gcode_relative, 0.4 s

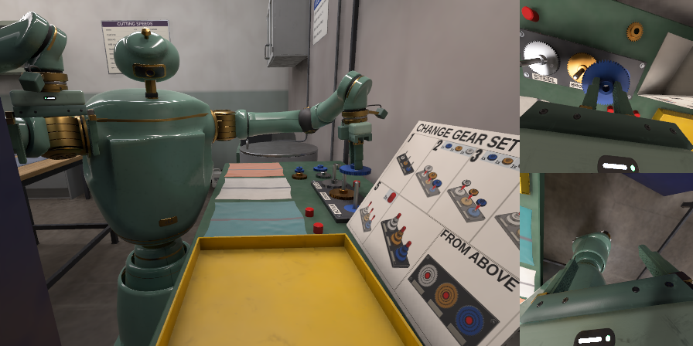R 331 -245 220, 0 0 -100, 0 -100 0, 110. L 537 438 134, 5 9 -99, 84 -55 -1, 25. Base. Camera 1017 -241 322, -79 56 -26, 58 81 -1

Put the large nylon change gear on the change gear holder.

T2 G91 G1 X27.6 Y-26.6 Z-9.7 A0.0 B0.0 C0.0 S13.6
